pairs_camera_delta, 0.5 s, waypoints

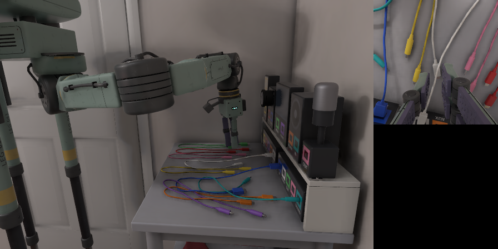R 152 56 780, 13 96 27, -16 -24 96, 17. Base. Camera 350, -4 -97 -26

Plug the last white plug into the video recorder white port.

position x=-1 y=+37 z=-10 rotation rx=+0.2 ry=-6.7 rz=-1.8 grip=-17
